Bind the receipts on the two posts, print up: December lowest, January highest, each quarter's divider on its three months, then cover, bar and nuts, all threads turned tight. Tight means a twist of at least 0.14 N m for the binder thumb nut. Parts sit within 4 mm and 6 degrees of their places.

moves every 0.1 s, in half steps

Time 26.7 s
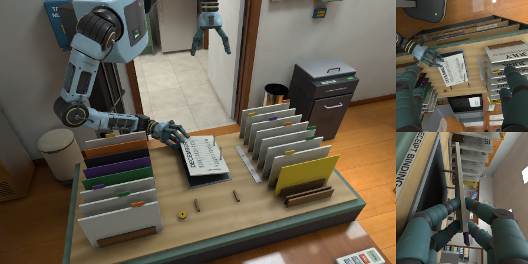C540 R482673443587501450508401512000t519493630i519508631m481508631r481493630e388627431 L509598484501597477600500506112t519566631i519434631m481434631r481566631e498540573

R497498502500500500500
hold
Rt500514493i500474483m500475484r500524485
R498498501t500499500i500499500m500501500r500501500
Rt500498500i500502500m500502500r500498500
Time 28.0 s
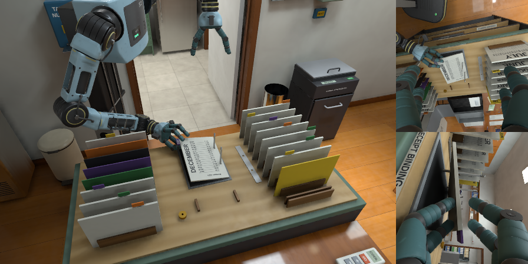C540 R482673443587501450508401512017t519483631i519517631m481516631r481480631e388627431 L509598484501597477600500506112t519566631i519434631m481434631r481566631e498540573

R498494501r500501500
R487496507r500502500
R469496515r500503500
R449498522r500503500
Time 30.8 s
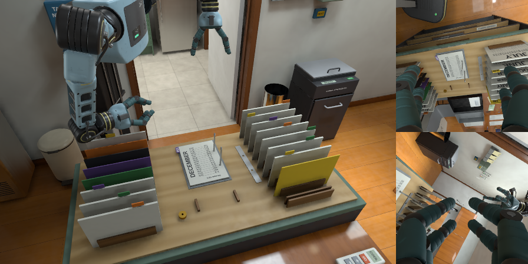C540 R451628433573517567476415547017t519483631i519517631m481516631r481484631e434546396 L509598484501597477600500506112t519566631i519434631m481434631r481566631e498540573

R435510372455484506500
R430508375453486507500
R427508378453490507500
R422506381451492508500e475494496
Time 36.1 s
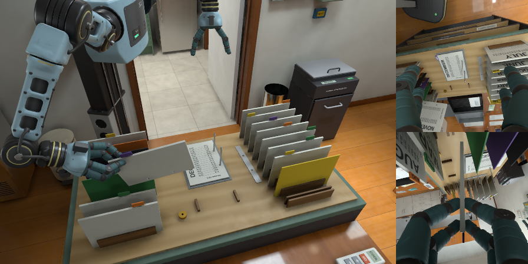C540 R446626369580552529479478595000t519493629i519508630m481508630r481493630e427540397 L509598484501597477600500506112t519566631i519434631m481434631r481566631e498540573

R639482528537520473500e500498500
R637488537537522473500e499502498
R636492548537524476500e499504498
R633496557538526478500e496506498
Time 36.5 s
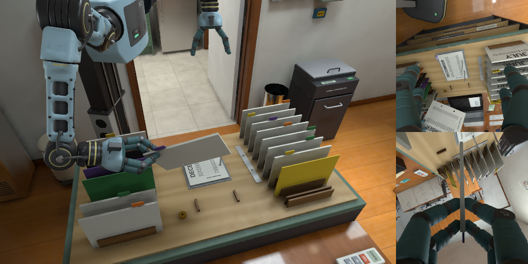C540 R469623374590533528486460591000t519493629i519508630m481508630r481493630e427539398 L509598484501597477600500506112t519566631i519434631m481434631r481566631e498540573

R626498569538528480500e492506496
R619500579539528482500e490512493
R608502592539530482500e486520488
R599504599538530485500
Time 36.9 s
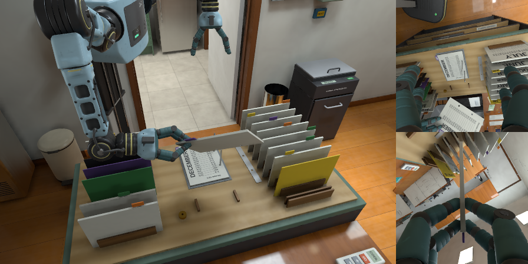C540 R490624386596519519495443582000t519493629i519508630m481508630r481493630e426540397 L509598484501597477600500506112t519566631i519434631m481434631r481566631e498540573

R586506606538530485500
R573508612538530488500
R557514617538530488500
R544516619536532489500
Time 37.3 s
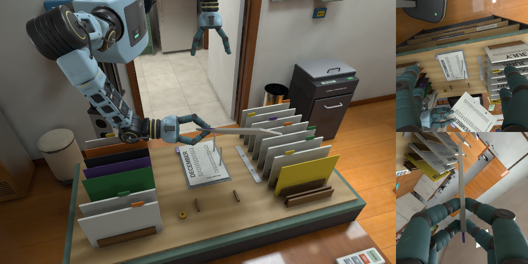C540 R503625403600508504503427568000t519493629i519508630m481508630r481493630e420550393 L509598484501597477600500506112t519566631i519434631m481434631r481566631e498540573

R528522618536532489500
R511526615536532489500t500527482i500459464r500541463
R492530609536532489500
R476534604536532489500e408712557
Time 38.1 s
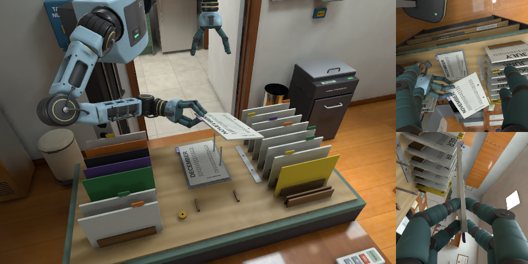C540 R498637436594502467512405530000t519493629i519508630m481508630r481493630e395608405 L509598484501597477600500506112t519566631i519434631m481434631r481566631e498540573

R407562555529532486500
R409560541523528488500
R433554526516520491500
R462548515
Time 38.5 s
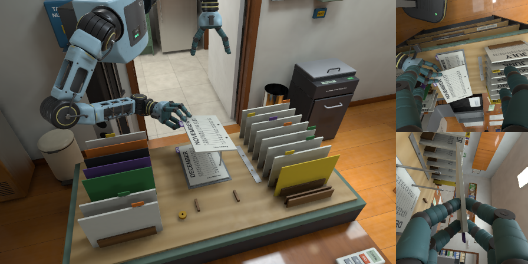C540 R484647443588502452509401513000t519493629i519508630m481508630r481493630e387618417 L509598484501597477600500506112t519566631i519434631m481434631r481566631e498540573

R485532506503504498500
hold
R498504501
hold
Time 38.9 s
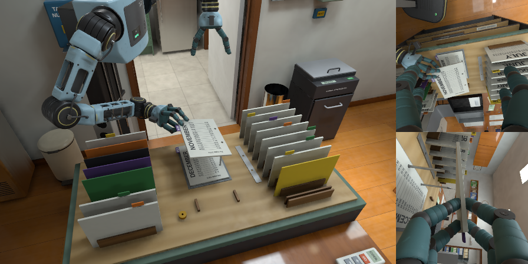C540 R482652443587502451509401511000t519493629i519508630m481508630r481493630e387619420 L509598484501597477600500506112t519566631i519434631m481434631r481566631e498540573

Rt500526483m500458462
hold
R498500501
R498504501500502500500
R498510501
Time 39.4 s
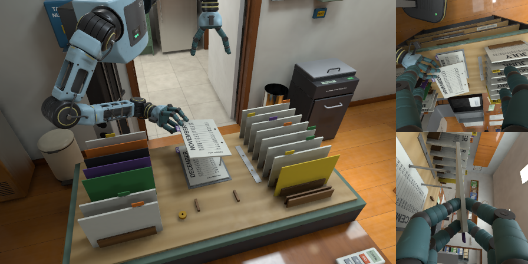C540 R482652443587502451509401511000t519493629i519508630m481508630r481493630e387619420 L509598484501597477600500506112t519566631i519434631m481434631r481566631e498540573

R497512502
R497512502
R497510502
R500510503
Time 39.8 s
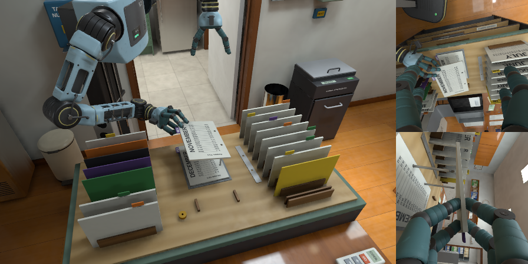C540 R482654443586503450509401511000t519493629i519508630m481508630r481493630e387620421 L509598484501597477600500506112t519566631i519434631m481434631r481566631e498540573

R500510503
R500518503
R497528502
R497540502
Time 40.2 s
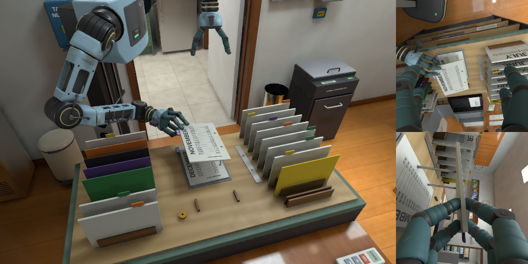C540 R482657443586503450509401511000t519493629i519508630m481508630r481493630e387621422 L509598484501597477600500506112t519566631i519434631m481434631r481566631e498540573

R497546502
R497550502e515518514
R497552502
R498552501
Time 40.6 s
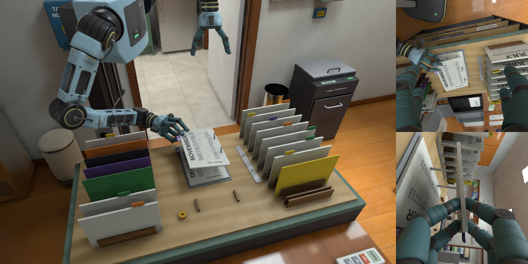C540 R482666443586502450509401511000t519493629i519508630m481508630r481493630e389624424 L509598484501597477600500506112t519566631i519434631m481434631r481566631e498540573

R498548501
R498534501
R497520502
hold
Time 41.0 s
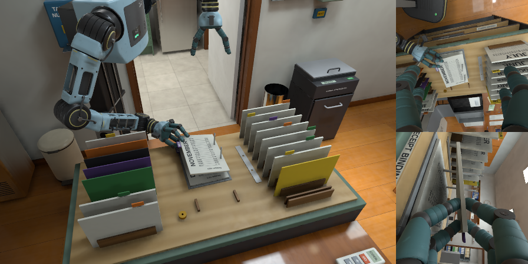C540 R482672443586502450509401511000t519493629i519508630m481508630r481493630e391626427 L509598484501597477600500506112t519566631i519434631m481434631r481566631e498540573

hold
R498498501t500525484i500459463m500458461
hold
Rt500520489i500466475m500465473r500534475
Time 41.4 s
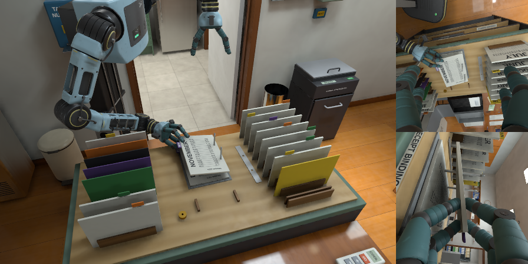C540 R482673443586503450509401511000t519493629i519508630m481508630r481493630e391626427 L509598484501597477600500506112t519566631i519434631m481434631r481566631e498540573

Rt500507497i500487494m500486493r500513494
Rt500499500i500501500m500501500r500499500
Rt500497500i500503500m500503500r500497500
Rt500495500i500504500m500505500r500495500
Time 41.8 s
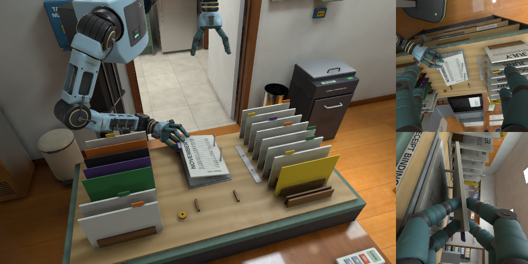C540 R482673443586502450509401511004t519491630i519512631m481511631r481489631e391626427 L509598484501597477600500506112t519566631i519434631m481434631r481566631e498540573

Rt500493501i500505500m500506500r500493500
Rt500493501i500505500r500493500
Rt500495501i500503500r500494500
Rt500498501
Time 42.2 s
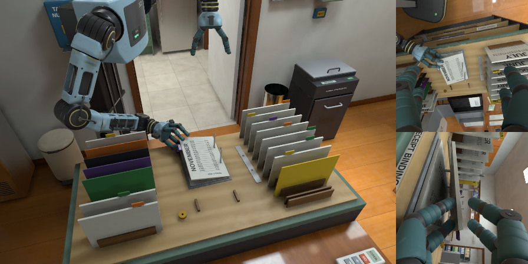C540 R482673443586502450509401511016t519484630i519516631m481516631r481482631e391626427 L509598484501597477600500506112t519566631i519434631m481434631r481566631e498540573

R498496501
hold
R498494501
R495496504r500502500
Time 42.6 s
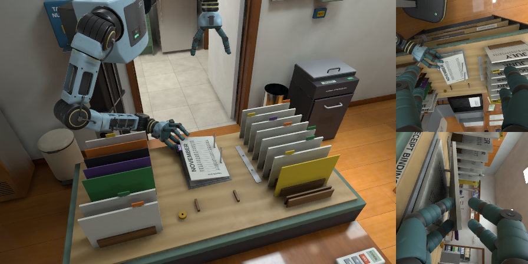C540 R482672443586502450509401511017t519483631i519516631m481516631r481480631e391626427 L509598484501597477600500506112t519566631i519434631m481434631r481566631e498540573

R480496510
R458498518r500503500
R442498525r500503499
R434496528r500503499
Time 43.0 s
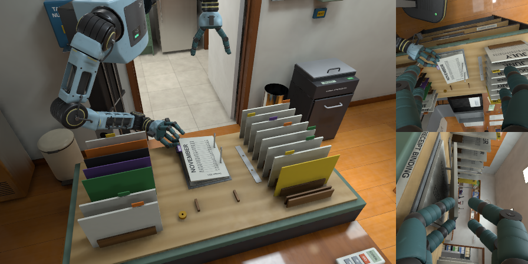C540 R477672445586503450509401511017t519483631i519516631m481516631r481482631e388625427 L509598484501597477600500506112t519566631i519434631m481434631r481566631e498540573

R443480527499490498500
R460462524498480494500r500501500
R476444525496468491500
R484434529493460487500e505452435
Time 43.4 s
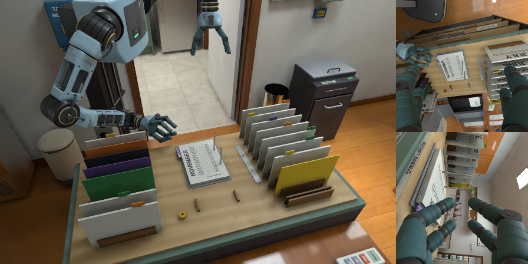C540 R469666450592500460505401513016t519483631i519516631m481516631r481484631e384620423 L509598485501597477600500506112t519566631i519434631m481434631r481566631e498540573

R489428535491456487500
R492428540489454485500
R498430546487454485500
R503434552486454483500
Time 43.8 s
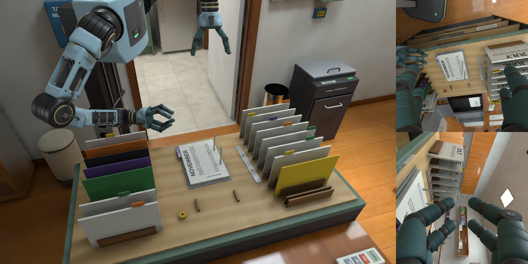C540 R468654457599491485494402518016t519483631i519516631m481516631r481484631e386612413 L509598484501597477600500506112t519566631i519434631m481434631r481566631e498540573

R510436555486454483500
R513440559483454483500
R518444563483454483500
R524448567480456482500
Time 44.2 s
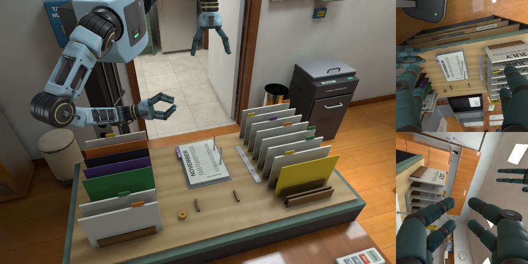C540 R470645466598483509481404523016t519483631i519516631m481516631r481484631e390608407 L509598484501597477600500506112t519566631i519434631m481434631r481566631e498540573

R530452569479458481500
R537456572477460482500
R544460574474460482500
R549464575471462484500
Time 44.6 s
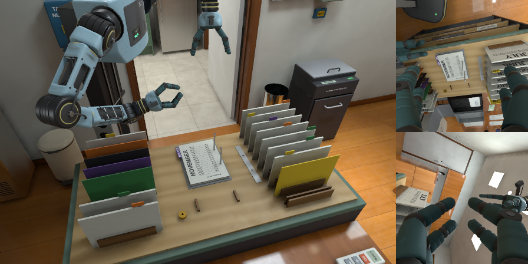C540 R477637479590475536464411529016t519483631i519516631m481516631r481484631e395608405 L509598484501597477600500506112t519566631i519434631m481434631r481566631e498540573

R555470573467464485500
R561474572464466484500
R567480565461470486500
R574486558458474486500
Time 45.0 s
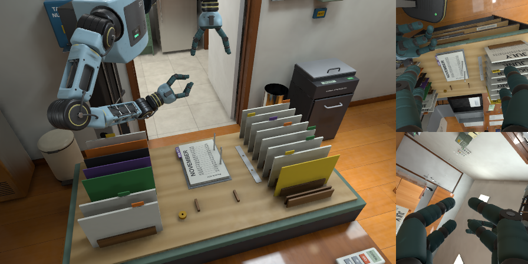C540 R487633491579477556451422538016t519483631i519516631m481516631r481484631e402611405 L509598484501597477600500506112t519566631i519434631m481434631r481566631e498540573

R579492544456480490500
R581496533453486492500
R581502516452492495500
R582506500450498496500
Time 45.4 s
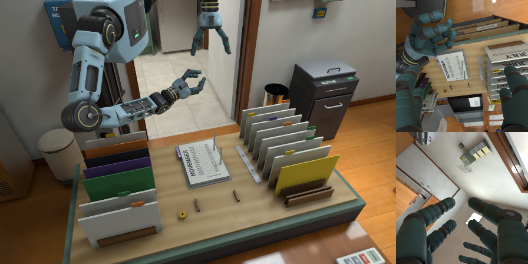C540 R500633496574489567443436552016t519483631i519516631m481516631r481484631e409615406 L509598484501597477600500506112t519566631i519434631m481434631r481566631e498540573

R579510483450502499500
R575512468451506503500
R569514452451510508500
R566516440453512510500e483540542
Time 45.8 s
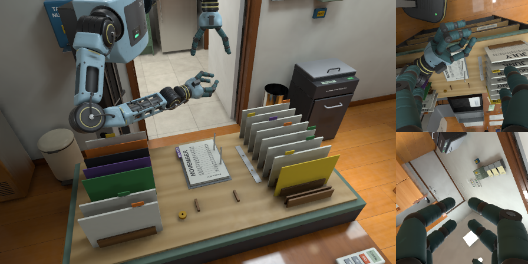C540 R513636491575509565446452569016t519483631i519516631m481516631r481484631e411618409 L509598484501597477600500506112t519566631i519434631m481434631r481566631e498540573

R563518430454514511500e488540541
R560520420455516513500e500532534
R561520410454518516500
R560518402456518517500
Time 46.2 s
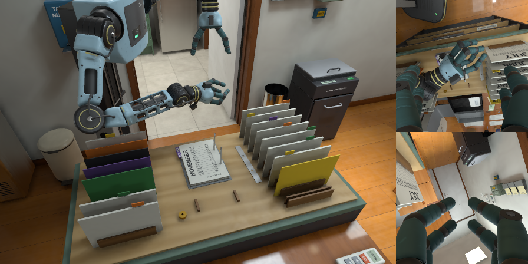C540 R522639479578528556453467582016t519483631i519516631m481516631r481484631e411623414 L509598484501597477600500506112t519566631i519434631m481434631r481566631e498540573

R560518398457518519500
R559518393458518520500
R558518392460518524500
R558518389460516526500e564482486
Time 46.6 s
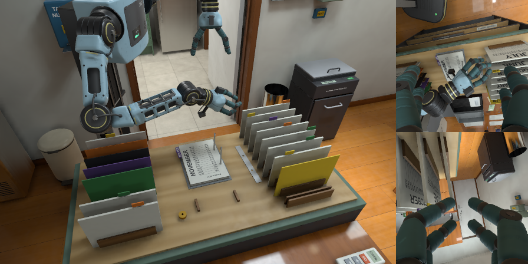C540 R533643459578551537466485593016t519483631i519516631m481516631r481484631e418621412 L509598484501597477600500506112t519566631i519434631m481434631r481566631e498540573

R558516389464514529500e571480489
R556514396467512529500
R545510416473510524500
R534506438480508520500
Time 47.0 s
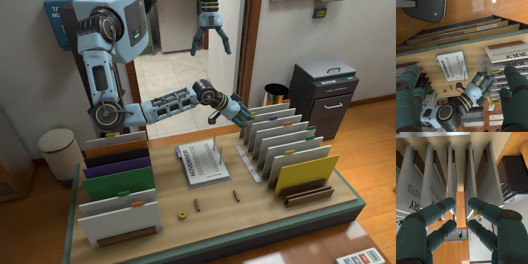C540 R543647442571567521473498596016t519483631i519516631m481516631r481484631e429617410 L509598484501597477600500506112t519566631i519434631m481434631r481566631e498540573

R520504466
hold
hold
hold
hold
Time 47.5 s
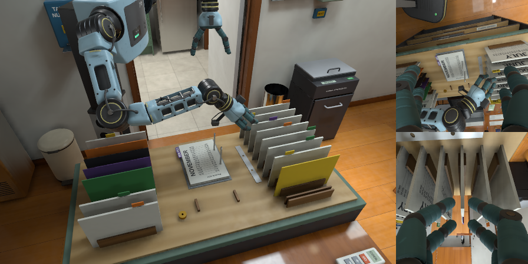C540 R544647439569571518475500597016t519483631i519516631m481516631r481484631e433616410 L509598484501597477600500506112t519566631i519434631m481434631r481566631e498540573

R508508504
R517518507
R527528510
R531532512
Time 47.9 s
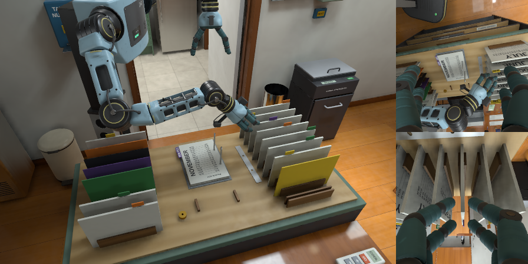C540 R546649439569570518475500597016t519483631i519516631m481516631r481484631e435617411 L509598484501597477600500506112t519566631i519434631m481434631r481566631e498540573

R527530510498500501500
R521522509
R512514506
hold
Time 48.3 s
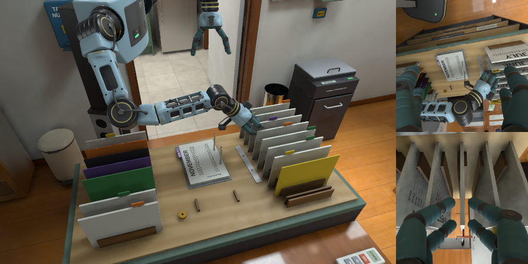C540 R551654441568571518474500597016t519483631i519516631m481516631r481484631e439619414 L509598484501597477600500506112t519566631i519434631m481434631r481566631e498540573

R500500503
Rt500506500i500495500m500495500r500504500
hold
Rt500506500m500495500r500504500
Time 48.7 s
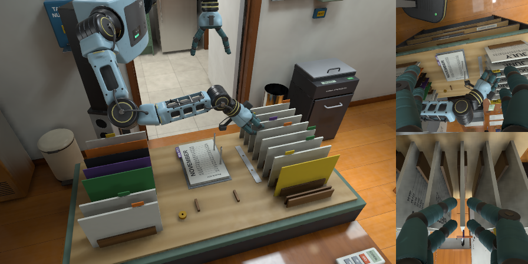C540 R551654441568571518475500597009t519487631i519513631m481514631r481486631e439619415 L509598484501597477600500506112t519566631i519434631m481434631r481566631e498540573

Rt500506500i500495500m500495500r500504500
Rt500506500i500495500m500495500r500504500
Rt500506500i500495500m500495500r500504500
Rt500500499i500501500m500500499r500504500
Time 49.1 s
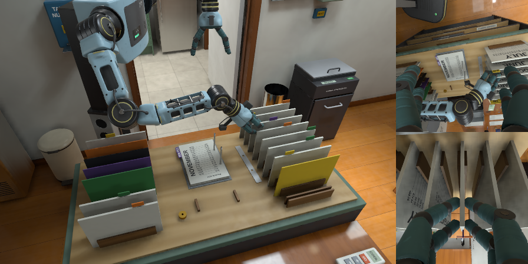C540 R551654441568571518474500597002t519492632i519510632m481510632r481490631e439619415 L509598484501597477600500506112t519566631i519434631m481434631r481566631e498540573

Ri500501499m500500499r500502500
Rt500515493i500480490m500480490r500517492
Rt500527485i500463476m500463476r500532478
R497496502t500533477i500455462m500455461r500541464
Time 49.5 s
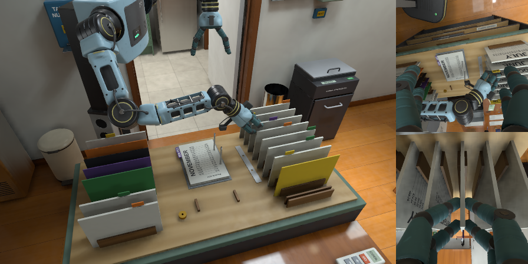C540 R551655441568571518474500597000t519493631i519509631m481508631r481493630e439619415 L509598484501597477600500506112t519566631i519434631m481434631r481566631e498540573

R497480502m500456462
R497458502
R500428503
R495402504
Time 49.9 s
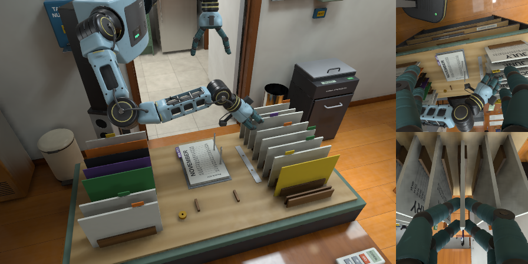C540 R551648441568571518474500597000t519494631i519508631m481508631r481493630e439617414 L509598484501597477600500506112t519566631i519434631m481434631r481566631e498540573

R482386506503502500500
R463378507505506504500
R447374506507512507500
R438372503507516507500
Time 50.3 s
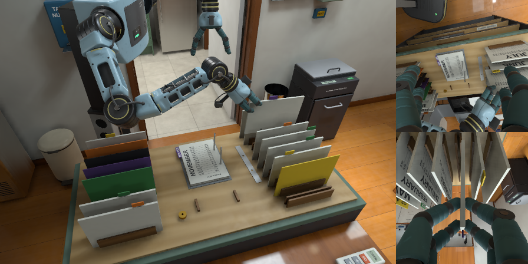C540 R546628441567573517478497598000t519494631i519509631m481508631r481493630e440612409 L509598484501597477600500506112t519566631i519434631m481434631r481566631e498540573

R436372497507524507500e502472479
R437378491505532504500e506474484
R446394483506540501500e509480489
R454414477505546496500
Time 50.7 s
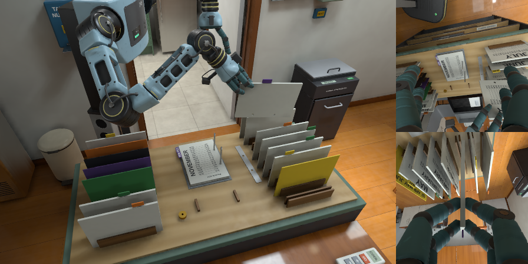C540 R536609439567574507497494600000t519494631i519509631m481508631r481493630e440608406 L509598484501597477600500506112t519566631i519434631m481434631r481566631e498540573

R465440471503548493500
R472460468502548489500
R481480467501548487500
R484496467501548484500
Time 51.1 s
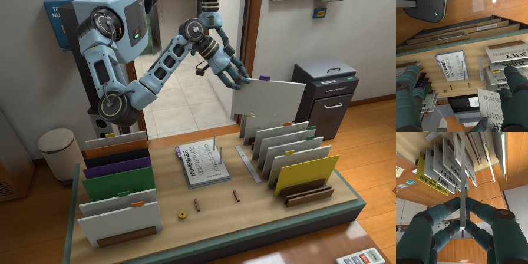C540 R532603433570570491520492598000t519494631i519509631m481508631r481493630e440606404 L509598484501597477600500506112t519566631i519434631m481434631r481566631e498540573

R487508468500546483500
R486518471500544480500
R487526472502544479500t500531478r500540463
R487532475502544476500
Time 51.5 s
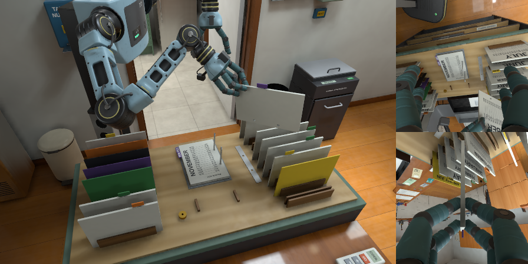C540 R531605427573563473544488589000t519494631i519509631m481508631r481493630e436609405 L509598484501597477600500506112t519566631i519434631m481434631r481566631e498540573

R485538476502542476500
R482544478503542473500
R479548481505540472500
R477552485505538469500
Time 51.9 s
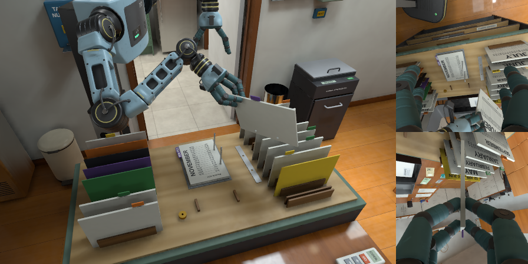C540 R528613422572552455563476574000t519494631i519509631m481508631r481493630e431614407 L509598484501597477600500506112t519566631i519434631m481434631r481566631e498540573

R473556490507536468500
R468558493508534467500
R462560498510532463500
R457558502512528462500
